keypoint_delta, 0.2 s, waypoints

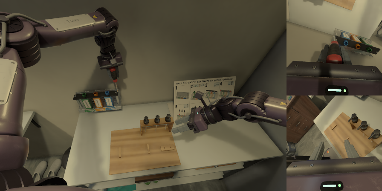R 143 502 285, -74 67 5, 40 38 83, 56. L -158 444 557, 1 100 6, -95 3 -32, 29. Base. Head 16 47. Camera 810, 0 73 68, 100 0 0

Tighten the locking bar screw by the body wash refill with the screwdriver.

R500501501500499499500499499 L488501516522499516467501497 B500500500
